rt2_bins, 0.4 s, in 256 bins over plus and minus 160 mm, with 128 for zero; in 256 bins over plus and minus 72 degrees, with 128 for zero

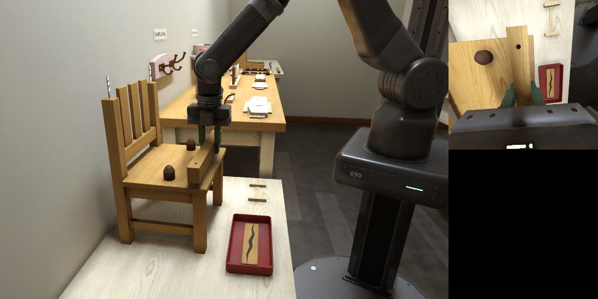R 304 -434 224, 0 0 -100, -41 91 1, 28. Base. Camera 942 35 531, -78 -51 -37, -55 83 1

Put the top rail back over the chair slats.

0 140 100 193 128 128 128 232 128 128 128
